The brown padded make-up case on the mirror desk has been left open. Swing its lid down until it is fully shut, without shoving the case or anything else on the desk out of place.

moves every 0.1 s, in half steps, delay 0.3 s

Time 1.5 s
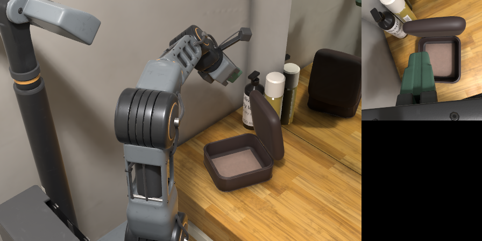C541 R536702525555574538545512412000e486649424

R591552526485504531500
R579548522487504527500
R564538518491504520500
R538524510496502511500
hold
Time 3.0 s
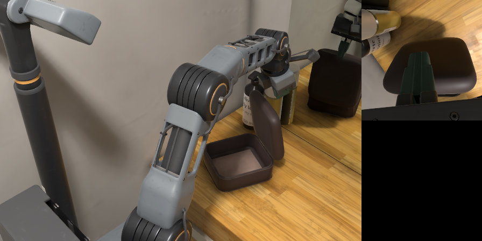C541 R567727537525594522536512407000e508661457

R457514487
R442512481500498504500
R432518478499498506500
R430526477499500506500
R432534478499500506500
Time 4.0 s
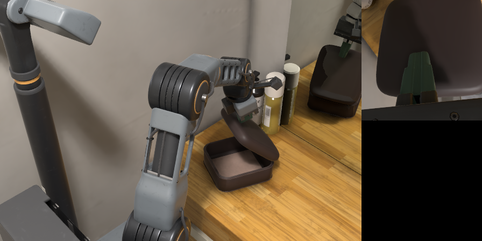C541 R539744529520596522536514408000e498655451

R469560489
R479552493
R487542495
R492530498502500501500
R497520498
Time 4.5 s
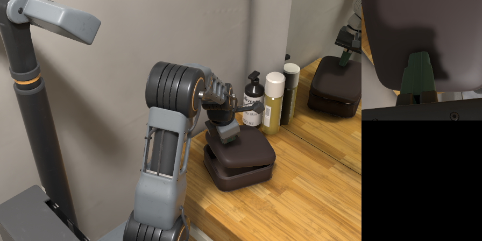C541 R530759526518596523536515408000e498656453

R498514499
R498510499
hold
hold
R498484499499500502540
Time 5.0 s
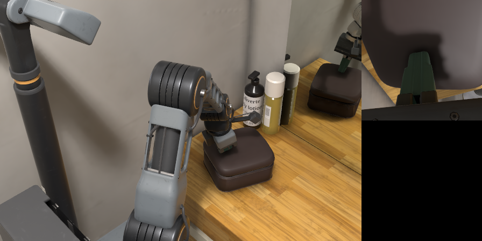C541 R529765525518596524536516408000e498658457

R498460496499500502540
R496434491500500500540
R493422480500500500540
R487424467500500500540
R481432452500500500540
R477442443500500500540
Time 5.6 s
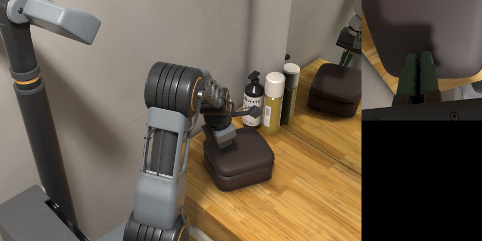C541 R528757524517596523536516408008e496655451

R476450441500500500540
R479464449498500499540
R482476462497500501540
R490490481499500502532
hold
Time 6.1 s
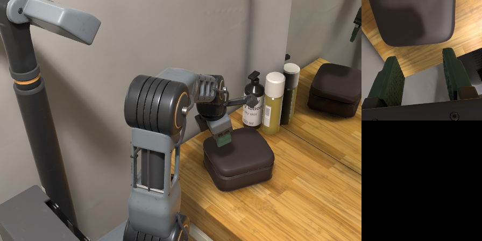C541 R523740512517595524536516408053e489649431

R501500498
hold
hold
hold
hold
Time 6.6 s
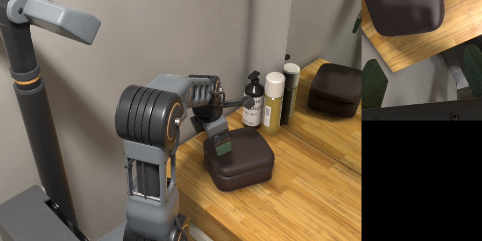C541 R521737507517596524536516408094e486649425

hold
hold
hold
hold
hold
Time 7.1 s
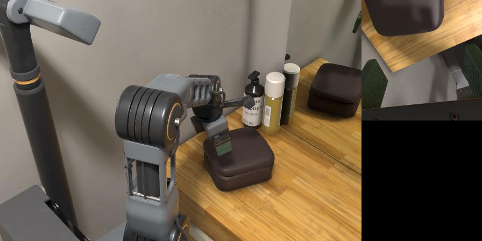C541 R521737507517596523536516408094e486649425

hold
hold
hold
hold
hold
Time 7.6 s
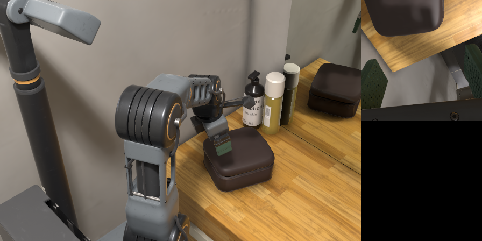C541 R521737507517596523536516408094e486649425

done
